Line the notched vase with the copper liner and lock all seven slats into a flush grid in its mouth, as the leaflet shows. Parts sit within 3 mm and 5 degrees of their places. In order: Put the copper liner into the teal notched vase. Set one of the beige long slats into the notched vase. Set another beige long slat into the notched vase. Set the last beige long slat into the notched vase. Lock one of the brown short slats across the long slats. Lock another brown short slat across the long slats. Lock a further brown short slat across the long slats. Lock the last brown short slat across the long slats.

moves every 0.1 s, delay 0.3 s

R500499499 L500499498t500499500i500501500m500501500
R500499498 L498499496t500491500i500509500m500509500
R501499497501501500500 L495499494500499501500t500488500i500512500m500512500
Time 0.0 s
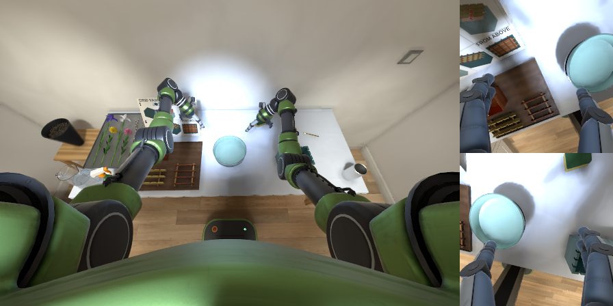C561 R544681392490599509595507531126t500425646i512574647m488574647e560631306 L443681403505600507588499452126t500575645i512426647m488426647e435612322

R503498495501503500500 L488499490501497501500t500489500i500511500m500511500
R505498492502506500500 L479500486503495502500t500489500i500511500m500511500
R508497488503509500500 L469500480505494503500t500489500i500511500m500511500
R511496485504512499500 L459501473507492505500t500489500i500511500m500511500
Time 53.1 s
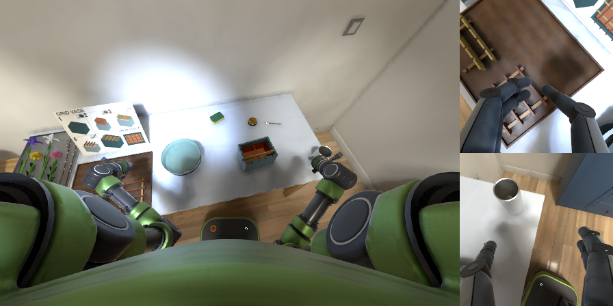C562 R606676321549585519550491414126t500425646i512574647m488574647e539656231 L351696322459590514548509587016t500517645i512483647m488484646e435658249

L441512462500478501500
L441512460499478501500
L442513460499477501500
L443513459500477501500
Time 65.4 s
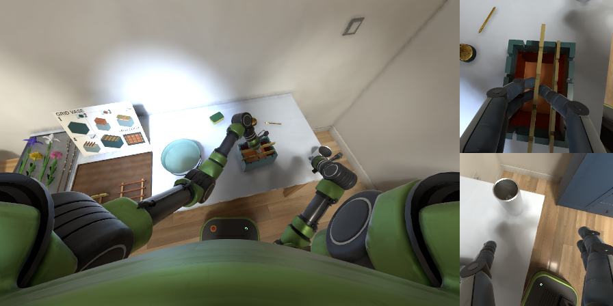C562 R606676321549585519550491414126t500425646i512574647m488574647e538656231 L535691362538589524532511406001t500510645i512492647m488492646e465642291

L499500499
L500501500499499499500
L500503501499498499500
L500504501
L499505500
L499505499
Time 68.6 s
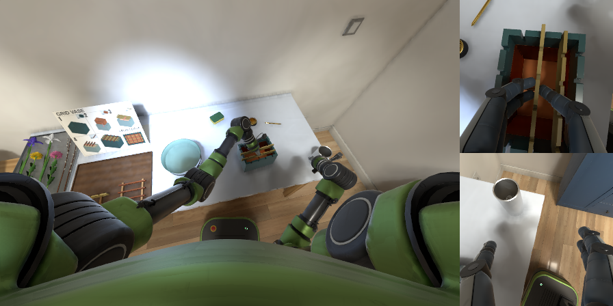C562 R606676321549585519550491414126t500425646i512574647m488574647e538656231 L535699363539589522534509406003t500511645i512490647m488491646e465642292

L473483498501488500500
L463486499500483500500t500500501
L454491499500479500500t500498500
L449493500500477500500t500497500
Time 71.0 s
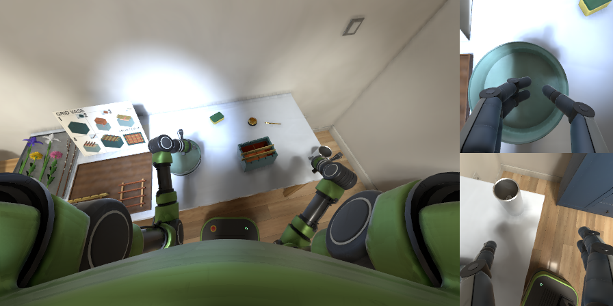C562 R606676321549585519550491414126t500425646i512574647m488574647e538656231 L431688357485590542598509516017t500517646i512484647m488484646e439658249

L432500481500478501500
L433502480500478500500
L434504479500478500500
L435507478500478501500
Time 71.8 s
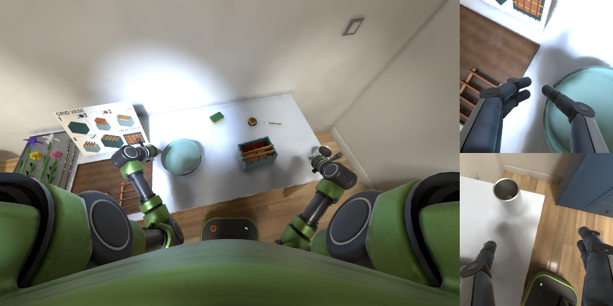C562 R606676321549585519550491414126t500425646i512574647m488574647e538656231 L385689345467590529578509562017t500517646i512484647m488484646e437658248

L435513471500478501500
L435513470500477500500
L436513469500478501500
L438513468500478501500
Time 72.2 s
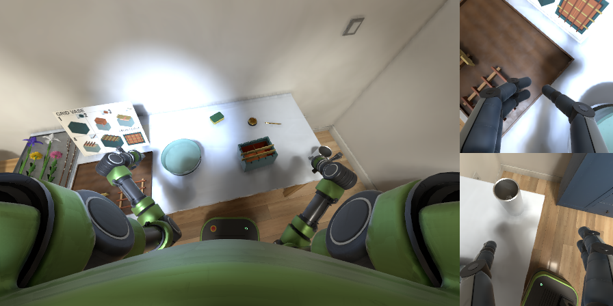C562 R606676321549585519550491414126t500425646i512574647m488574647e538656231 L363694336461590520560509579017t500517646i512484647m488484646e434658251

L439512468500478501500
L440512467500478500500
L440512465500478500500
L440512464500478501500
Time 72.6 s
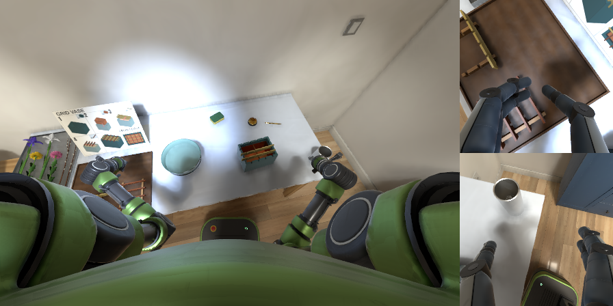C562 R606676321549585519550491414126t500425646i512574647m488574647e539656231 L342698326457590509538509592017t500517646i512484647m488484646e428657254

L441512463500478501500
L443513463499478501500
L446514464500479500500
L451515466500481501500
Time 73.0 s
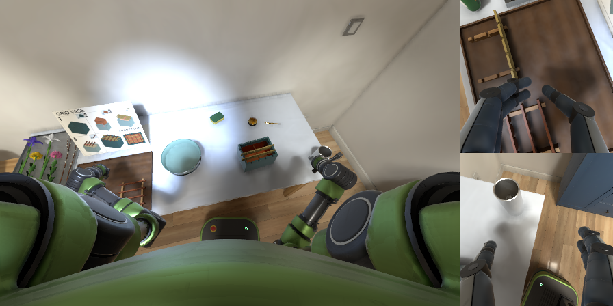C562 R606676321549585519550491414126t500425646i512574647m488574647e539656231 L321703314456590498513508599017t500517646i512484647m488484646e419655257

L460516472500484501500
L471517479500488501500
L484515488
L493512494500497500500
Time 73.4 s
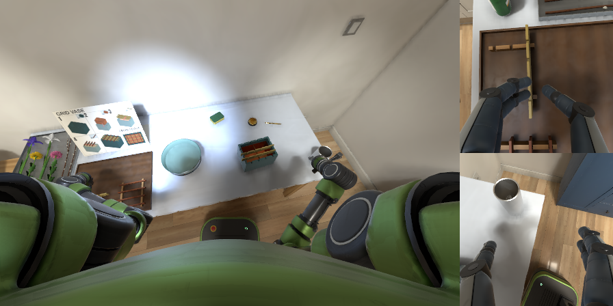C562 R606676321549585519550491414126t500425646i512574647m488574647e539656231 L303708302458590488489508599017t500517646i512484647m488484646e408651259

hold
hold
hold
hold
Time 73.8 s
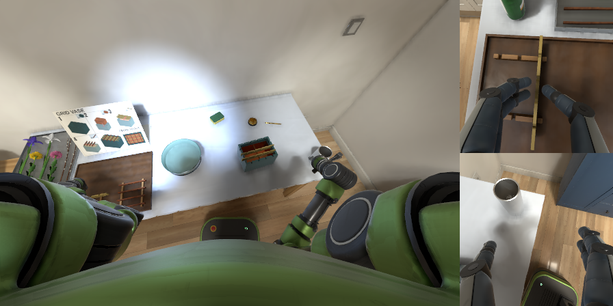C562 R606676321549585519550491414126t500425646i512574647m488574647e539656231 L295713297460590483478509597017t500517646i512484647m488484646e402649259

hold
hold
L503499500
hold
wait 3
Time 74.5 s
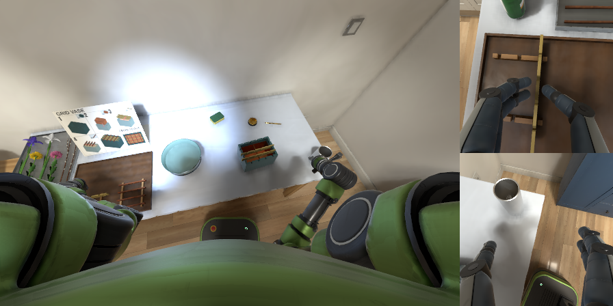C562 R606676321549585519550491414126t500425646i512574647m488574647e539656231 L295714297460590483478509597017t500517646i512484647m488484646e401649260

L501502499
L502506499
L502511499
L502514500501500501500t500499500i500501500m500501500
L502513500
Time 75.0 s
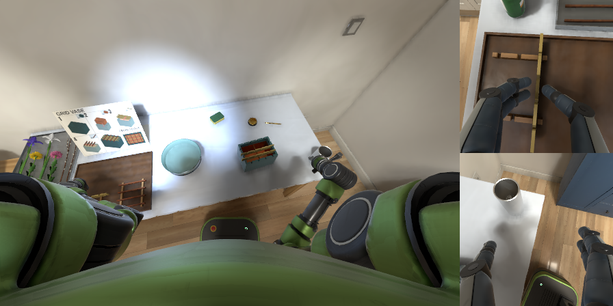C562 R606676321549585519550491414126t500425646i512574647m488574647e539656231 L295715297460590483478509597017t500517646i512484647m488484646e402649260

L502509500
L501505499
hold
hold
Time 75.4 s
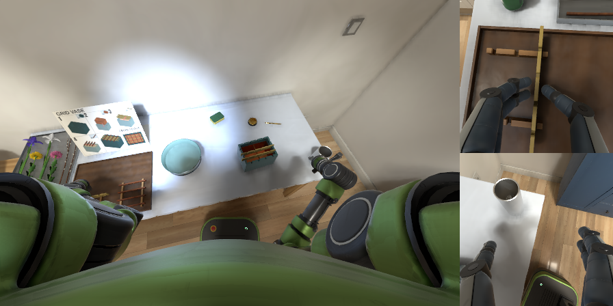C562 R606676321549585519550491414126t500425646i512574647m488574647e539656231 L296719297459590483478508597015t500517646i512484647m488484646e401649260

Lt500495500i500504500m500504500
Lt500494500i500505500m500505500
Lt500494500i500505500m500505500
Lt500494500i500505500m500505500
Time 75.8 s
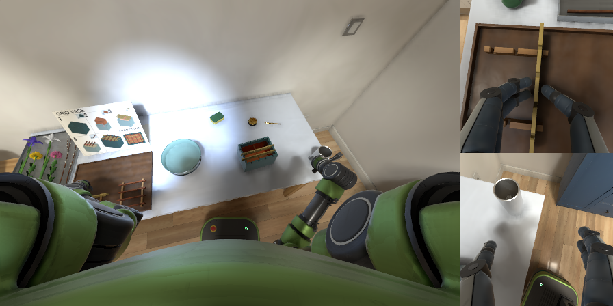C562 R606676321549585519550491414126t500425646i512574647m488574647e539656231 L296720297459590484478508597014t500516646i512485647m488485646e401649260

Lt500494500i500505500m500505500
Lt500499499i500501499m500505500
Lt500494497i500505498m500503498
L501499499t500489494i500508496m500506496
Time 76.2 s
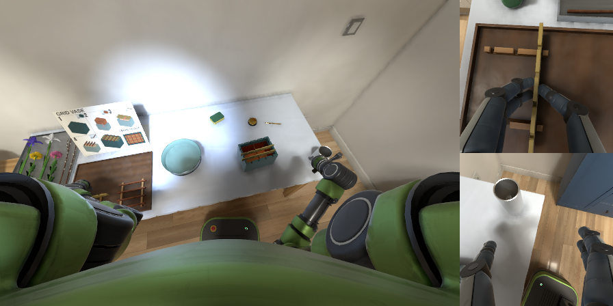C562 R606676321549585519550491414126t500425646i512574647m488574647e539656231 L296720297459590484478508597003t500510646i512489647m488490647e401649260

Lt500485492i500511495m500509495
Lt500486493
Lt500487494
hold
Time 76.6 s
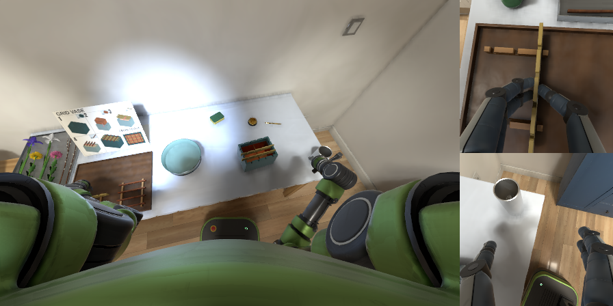C562 R606676321549585519550491414126t500425646i512574647m488574647e539656231 L296720297459590484478508597001t500509645i512490647m488491646e401649260

hold
L502495499
L503490500
L508484504500503500500
L515479510500506500500
L526476518500510500500
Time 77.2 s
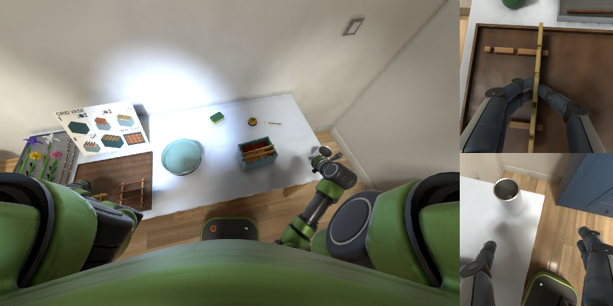C562 R606676321549585519550491414126t500425646i512574647m488574647e539656231 L296720297459590484478508597001t500509645i512490647m488491646e401649260

L536474525500514500500
L545475531500517500500
L551477534500520500500
L554479536500521500500
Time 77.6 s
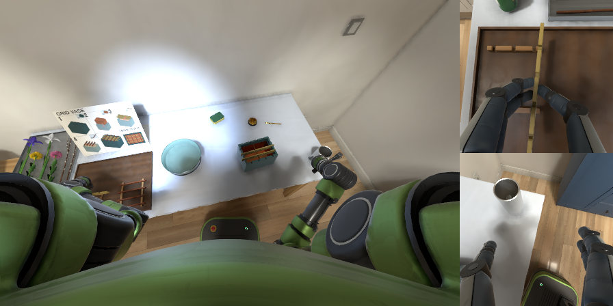C562 R606676322549585519550491414126t500425646i512574647m488574647e539656231 L301713301458590487486508599001t500509645i512490647m488491646e406651259

L556479536500521500500
L557479536500521500500
L559479535500521499500
L560479534501521499500
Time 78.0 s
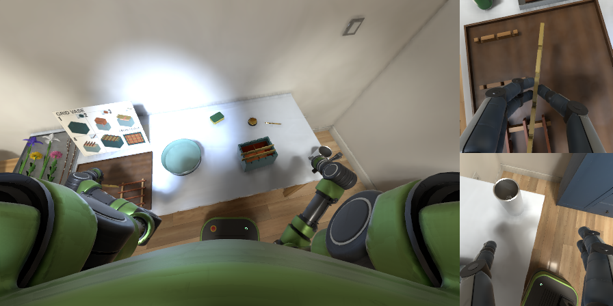C562 R606676321549585519550491414126t500425646i512574647m488574647e539656231 L318706313456589496508508599001t500509645i512490646m488491646e416654257

L560479533501522499500
L561479532501522499500
L561479531500522500500
L561479530500521500500
